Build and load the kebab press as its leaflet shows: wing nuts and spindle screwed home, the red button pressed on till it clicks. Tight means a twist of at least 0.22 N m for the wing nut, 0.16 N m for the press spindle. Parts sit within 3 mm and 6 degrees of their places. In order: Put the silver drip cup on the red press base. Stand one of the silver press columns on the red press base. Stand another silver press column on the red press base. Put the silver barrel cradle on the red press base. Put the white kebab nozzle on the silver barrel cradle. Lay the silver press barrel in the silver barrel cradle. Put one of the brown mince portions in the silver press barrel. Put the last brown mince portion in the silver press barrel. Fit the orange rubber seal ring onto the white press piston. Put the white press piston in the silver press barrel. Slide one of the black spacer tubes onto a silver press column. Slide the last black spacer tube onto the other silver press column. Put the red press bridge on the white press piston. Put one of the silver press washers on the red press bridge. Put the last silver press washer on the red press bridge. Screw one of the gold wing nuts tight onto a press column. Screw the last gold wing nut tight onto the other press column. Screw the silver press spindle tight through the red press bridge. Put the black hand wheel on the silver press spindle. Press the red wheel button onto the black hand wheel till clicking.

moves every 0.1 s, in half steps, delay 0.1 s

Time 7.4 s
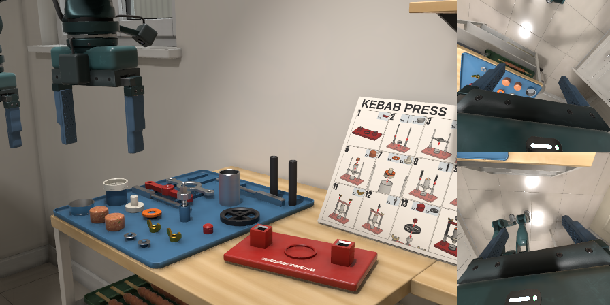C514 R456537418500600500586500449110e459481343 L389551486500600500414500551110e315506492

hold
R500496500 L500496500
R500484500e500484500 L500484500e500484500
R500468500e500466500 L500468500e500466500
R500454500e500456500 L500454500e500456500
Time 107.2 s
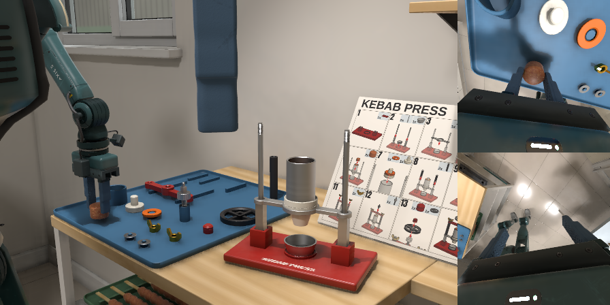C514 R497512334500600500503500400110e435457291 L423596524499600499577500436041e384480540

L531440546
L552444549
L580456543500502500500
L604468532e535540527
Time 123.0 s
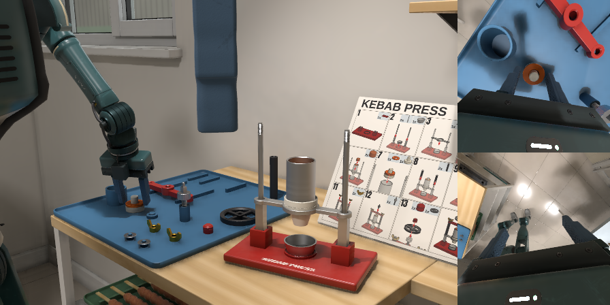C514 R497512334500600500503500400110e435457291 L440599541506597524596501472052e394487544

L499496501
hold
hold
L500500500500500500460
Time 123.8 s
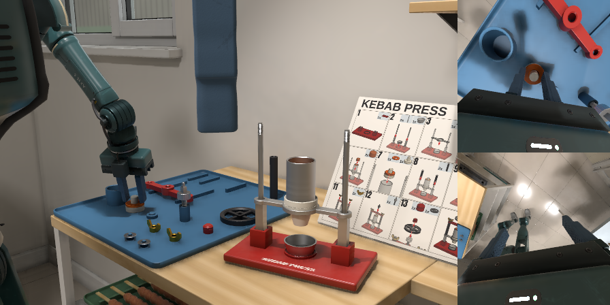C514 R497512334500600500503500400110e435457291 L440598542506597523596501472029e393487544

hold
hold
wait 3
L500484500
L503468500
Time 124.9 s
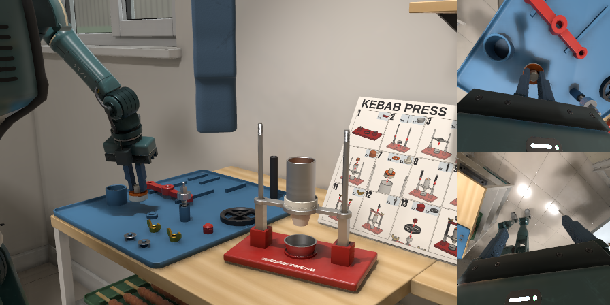C514 R497512333500600500503500400110e435457291 L446590543506597523596501470017e392485544

L614474516500512500500
L619470516499512499500
L621468512499512499500
L625466508500514500500
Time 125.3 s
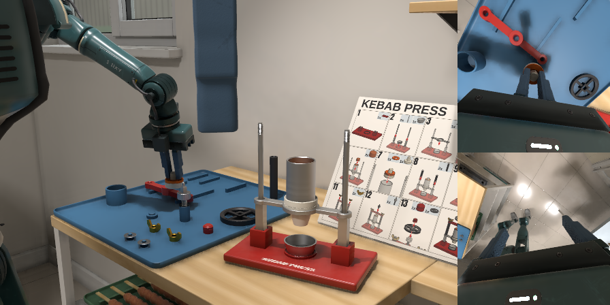C514 R497512334500600500503500400110e435457291 L468585546507597522593501463017e402491546

L621462494500516500500
L617458475500518500500
L606452454501520499500
L596448436501520499500e579520486
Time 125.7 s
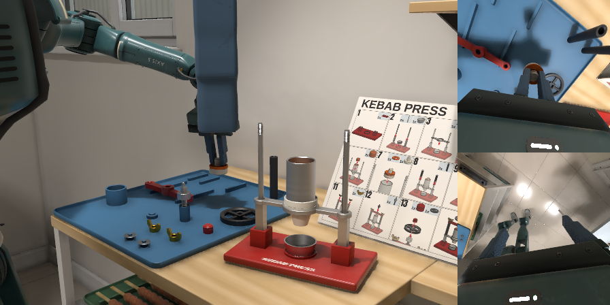C514 R497512334500600500503500400110e435457291 L494577544509598520588501452017e419501547

L580448418500522497500
L565446405499524499500
L551448397500522500500
L542448388500522500500
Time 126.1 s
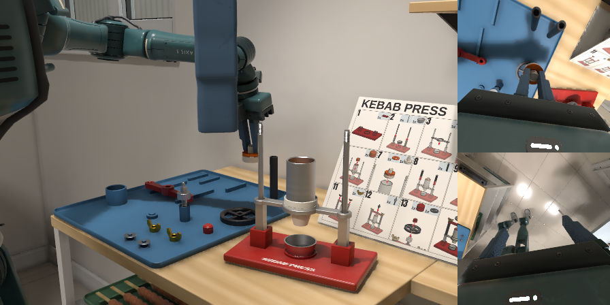C514 R497512334500600500503500400110e435457291 L512565527513597518578501438017e435505543

L536450386501522499500
L535450387501522499500
L534450389500520500500e572492458
L534450391500520500500e572486453
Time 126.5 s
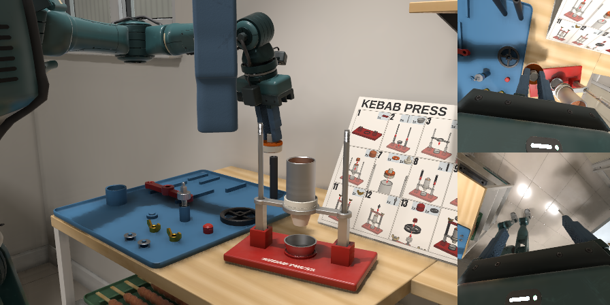C514 R497512334500600500503500400110e435457291 L521554503517597516567501426017e450506536

L532454396501520499500e566488450
L530460404500518497500e561490447
L523478426499514499500e547492456
L517498444500512500500
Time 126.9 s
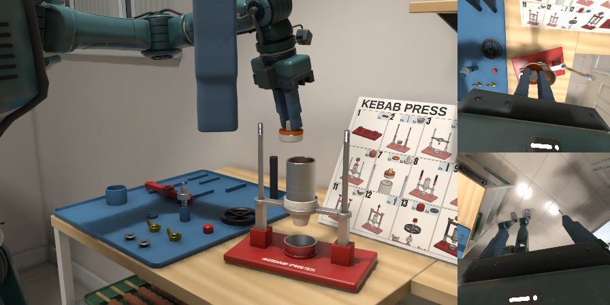C514 R497512333500600500503500400110e435456291 L528544480520597514555501417017e465503525

L510514466
L505522483
L503524494500502500500
L501516499
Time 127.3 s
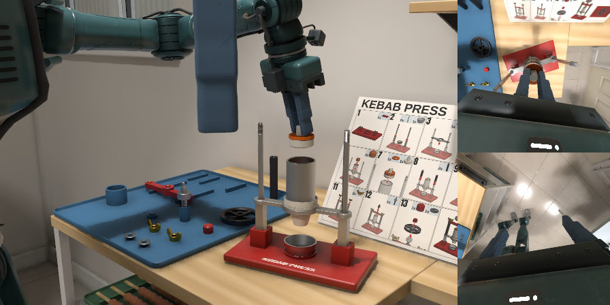C514 R497512333500600500503500400110e435457291 L531546472520597513551501414017e470504519

L500508500
L500506500
hold
hold
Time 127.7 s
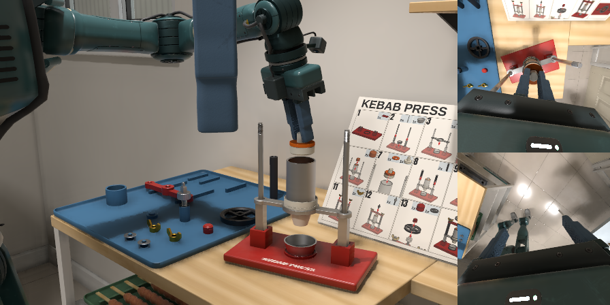C514 R497512333500600500503500400110e435457291 L531549471521597513550501413017e470505519

hold
L499502499
L499508499
L497510500501500501500
L497510500
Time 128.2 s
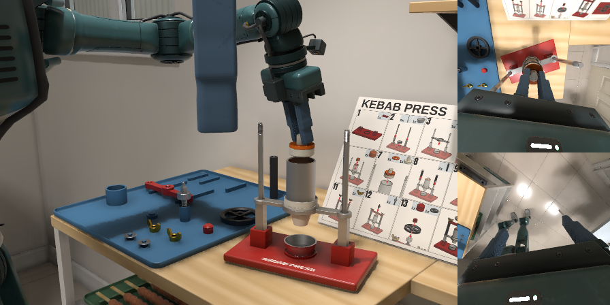C514 R497512333500600500503500400110e435457291 L531550471521597513550501413017e470505519

L499510499
L501512499
L501512499
L500512500
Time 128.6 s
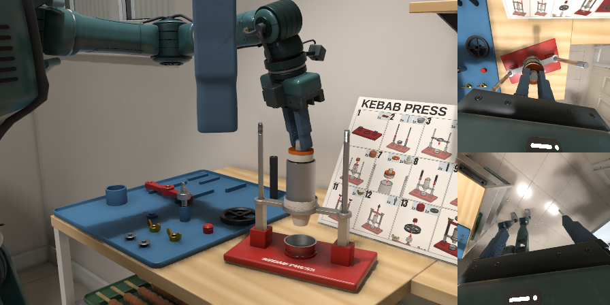C514 R497512334500600500503500400110e435457291 L531552471520597514550502413017e470506519

L499512501
L499510501
L500510500
L500512500
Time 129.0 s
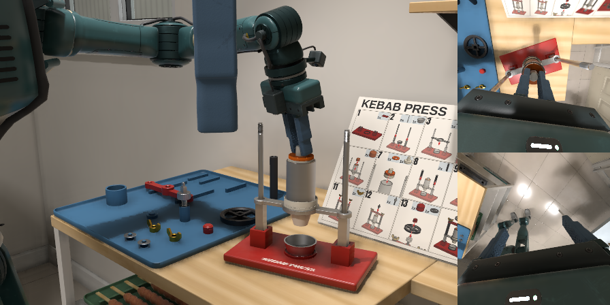C514 R497512334500600500503500400110e435457291 L531554471520597514550502413017e470507519

L500512500
L500510500
hold
hold
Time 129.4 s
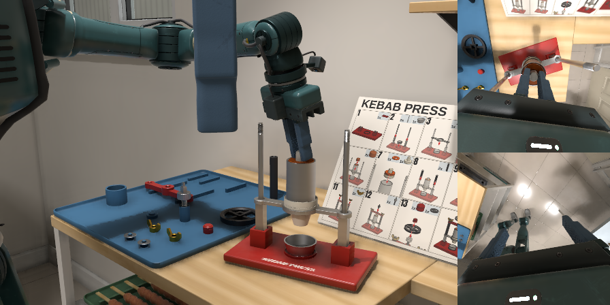C514 R497512333500600500503500400110e435457291 L531557471520597513550502413017e470508519

hold
L500500500
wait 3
L500502500500500500515
L500502500500500500511
hold
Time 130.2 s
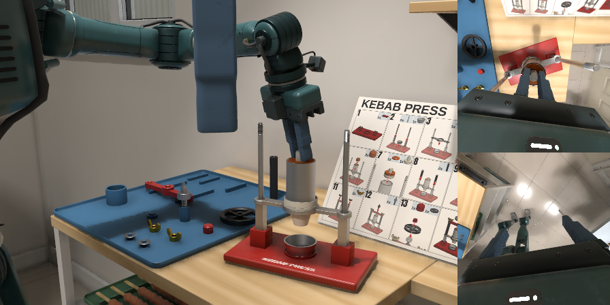C514 R497512333500600500503500400110e435457291 L530557471520597514550502413018e470508519

hold
hold
hold
L500488500
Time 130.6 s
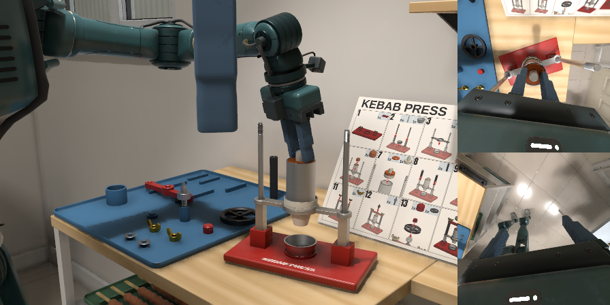C514 R497512334500600500503500400110e435457291 L530557471520597514550502413028e470508519

L501476501
L502466507
L502468516500500503500
L502484535
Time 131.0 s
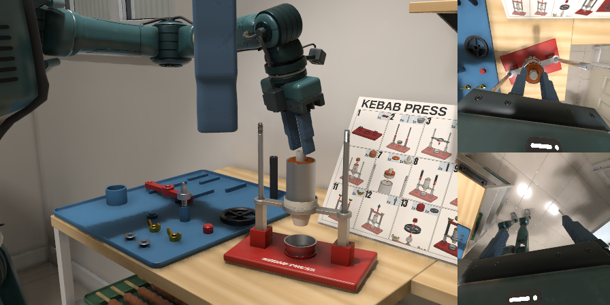C514 R497512333500600500503500400110e435457291 L531551472520597514550502413028e470506520

L503504558499500501506
L505522582
L507530600499500501500
L507534609497500503500
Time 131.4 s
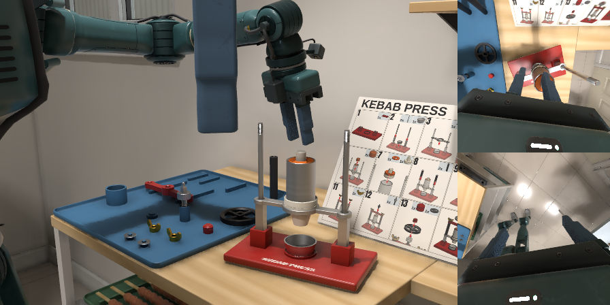C514 R497512334500600500503500400110e435457291 L532553486519597513550502413034e462506527

L507534612497500503500
L507534612
L507534612499500501500
L506536613497500503500
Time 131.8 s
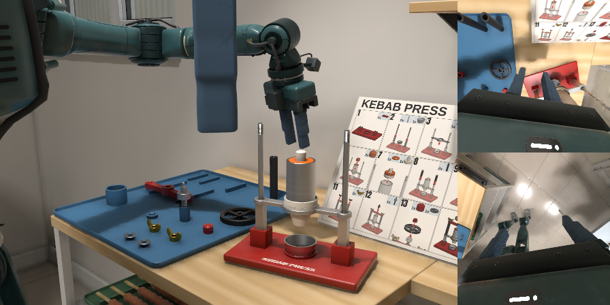C514 R497512334500600500503500400110e435457291 L533559508517598511550501413034e456507532

L507534612
L509532604500500503500
L507530595
L505526576499500501500
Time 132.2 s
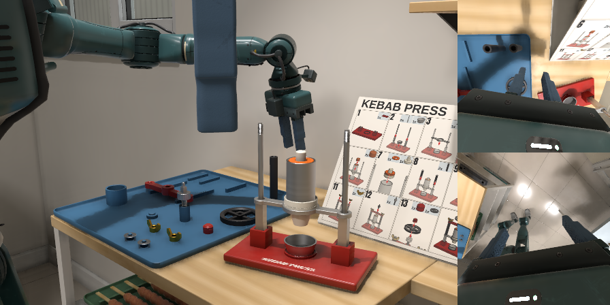C514 R497512334500600500503500400110e435457291 L535567532514598510550501413034e453509534

L503522555
L504520534
L502518518
L500514508
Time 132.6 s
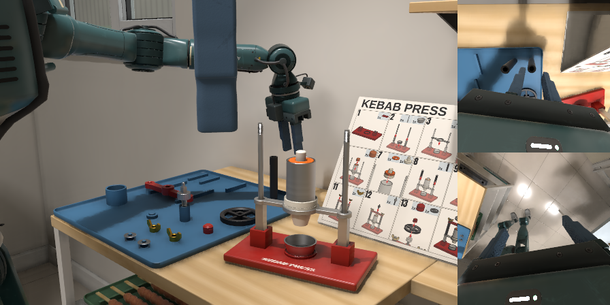C514 R497512334500600500503500400110e435457291 L536572545514599509550501413034e454510533

L500512503500500500500
L500508500
hold
L500502500
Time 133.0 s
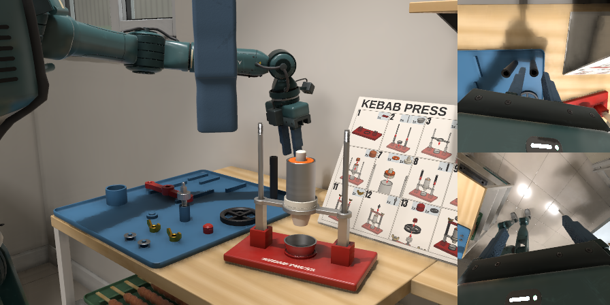C514 R497512334500600500503500400110e435457291 L536575547514599509550501413034e454511532

L500502500
hold
hold
L501510499
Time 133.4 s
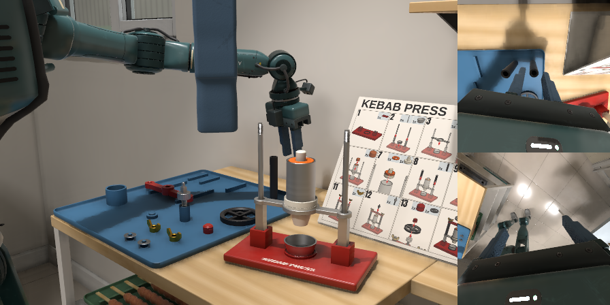C514 R497512334500600500503500400110e435457291 L536575547514599509550501413034e454511532

L501522499500502500500
L501532499
L501534501
L500528500
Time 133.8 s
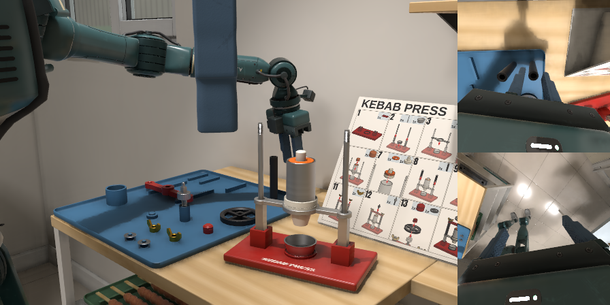C514 R497512334500600500503500400110e435457291 L536581546514599509549501413034e455514531

L500518500
L500508500
hold
hold
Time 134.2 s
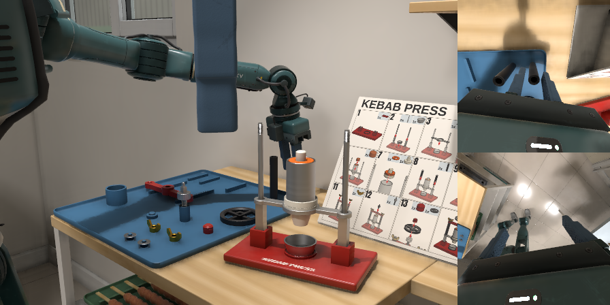C514 R497512334500600500503500400110e435457291 L536583546514599509549501413034e456515531

L500500500500500500476
hold
hold
hold
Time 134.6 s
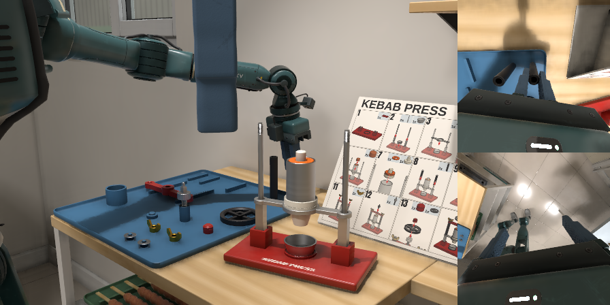C514 R497512334500600500503500400110e435457291 L536583546514599509549501413019e456515531

hold
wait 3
L500486500
L500468497
L501450490
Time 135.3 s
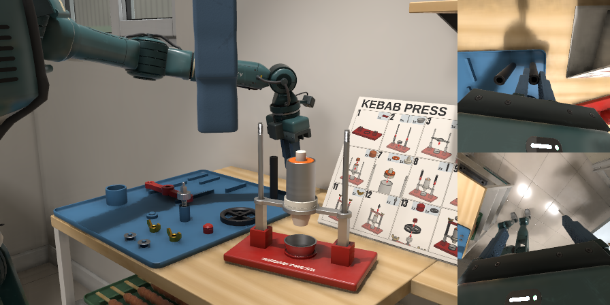C514 R497512334500600500503500400110e435457291 L536581546514599509549501413019e456514531

L504438479
L506436453500502500500e499472507
L511436428500504500500e503470503
L513436410500504500500e513476495
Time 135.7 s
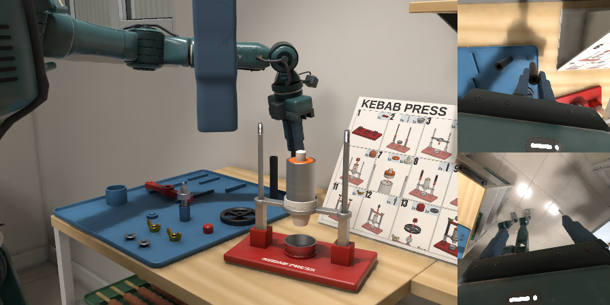C514 R497512334500600500503500400110e435457291 L537567536515599509548501412019e455508533

L514432403499504501500e521484487
L515430399499504501500e529480481
L515430399500504500500e533480476
L514430401500504500500e539480471
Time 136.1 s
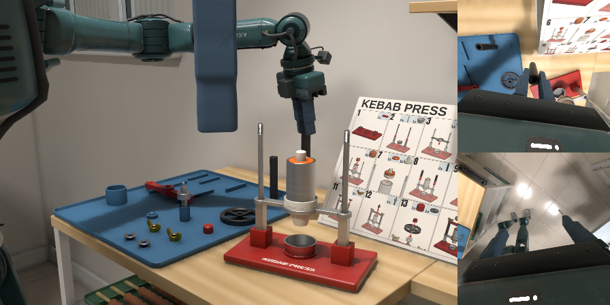C514 R497512334500600500503500400110e435457291 L541552515515599508545501411019e461503529

L514430401500504500500
L514432401500506500500
L515430399
L514430401499504501500
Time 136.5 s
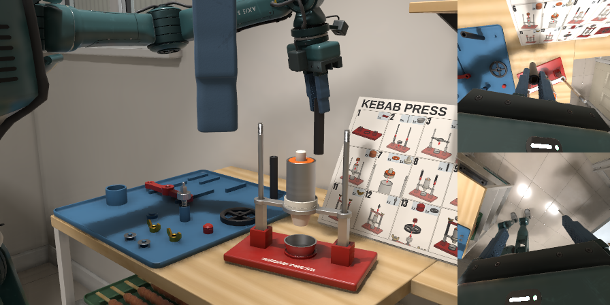C514 R497512334500600500503500400110e435457291 L543538495515599508542501409019e467500523

L513432402499504501500
L513436405500504500500
L513438410499504499500
L511448425499504499500
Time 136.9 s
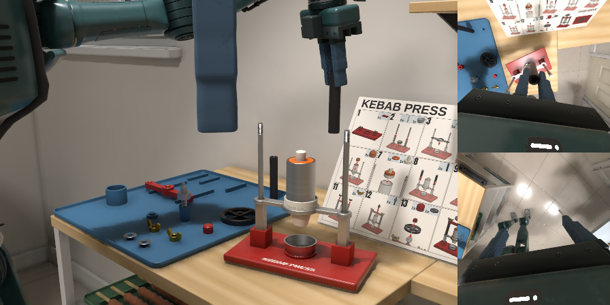C514 R497512334500600500503500400110e435457291 L546524474515599507540501408019e477493510

L508460442500504500500
L506478459
L505494472
L502506486
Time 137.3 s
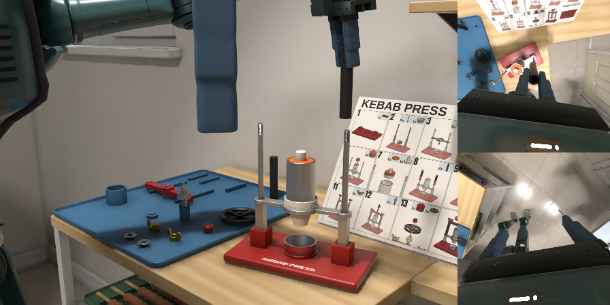C514 R497512333500600500503500400110e435457291 L548516462515599507538501407019e483487499

L501510496
L500508500
L500506500
hold
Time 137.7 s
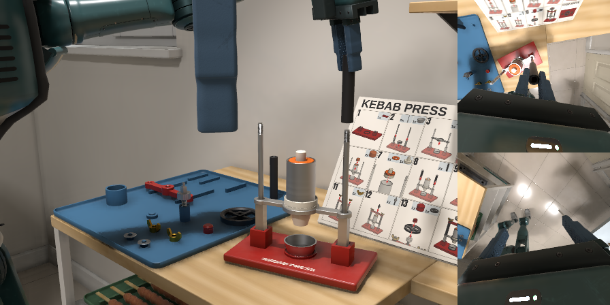C514 R497512334500600500503500400110e435457291 L548518461515599507538501407019e483488499

hold
hold
L500502500
L500508500
L500512500
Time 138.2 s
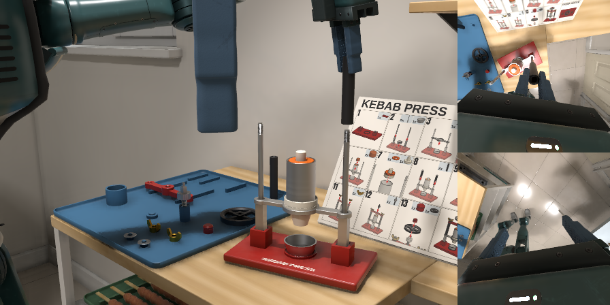C514 R497512334500600500503500400110e435457291 L548519461515599507538500407019e483488499

L500512500
L500510500
L500510500
L500510500
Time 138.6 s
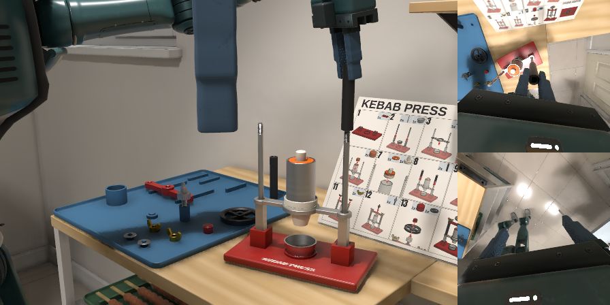C514 R497512334500600500503500400110e435457291 L548521461515599507538501407019e483489499

L500512500
L500510500
L500506500
hold
